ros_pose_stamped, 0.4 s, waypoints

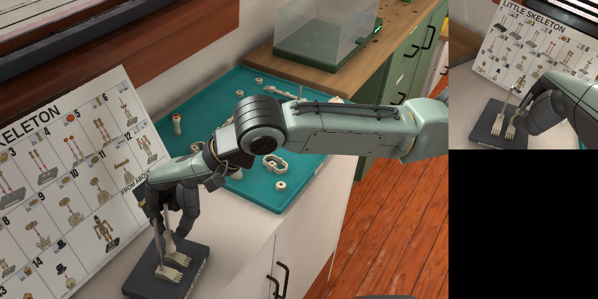R 506 309 95, 0 25 -97, 100 0 0, 8, tips 22 37 149, 21 74 150, 8 54 75, -13 51 67. Camera 165 718 694, 38 -68 -63, -87 -49 0
pose: {position: {x: 0.5057, y: 0.3092, z: 0.0955}, orientation: {x: -0.703, y: -0.700, z: -0.090, w: 0.090}}
gripper: {position: 0.0081}
thumb: {thumb_x: 0.0216, thumb_y: 0.0365, thumb_z: 0.1494}
index: {index_x: 0.0214, index_y: 0.0735, index_z: 0.1503}
middle: {middle_x: 0.0080, middle_y: 0.0539, middle_z: 0.0754}
ring: {ring_x: -0.0134, ring_y: 0.0513, ring_z: 0.0673}

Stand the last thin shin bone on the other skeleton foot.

pose: {position: {x: 0.5055, y: 0.3054, z: 0.1084}, orientation: {x: -0.702, y: -0.700, z: -0.089, w: 0.090}}
gripper: {position: 0.0163}
thumb: {thumb_x: 0.0196, thumb_y: 0.0318, thumb_z: 0.1494}
index: {index_x: 0.0204, index_y: 0.0805, index_z: 0.1503}
middle: {middle_x: 0.0080, middle_y: 0.0529, middle_z: 0.0823}
ring: {ring_x: -0.0133, ring_y: 0.0497, ring_z: 0.0749}
